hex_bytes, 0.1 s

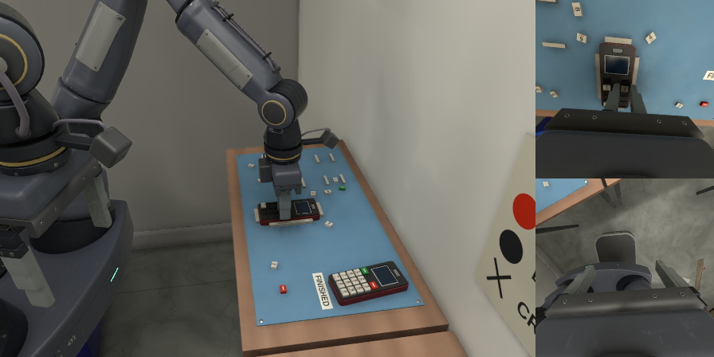R -223 315 328, 0 100 0, -17 0 -99, 110. L 18 505 635, 0 100 0, 12 0 -99, 18. Base. Camera 533, -2 56 83, 100 3 0

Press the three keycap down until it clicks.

8008008008008008000007FF80D7D9800800800D6A800800800
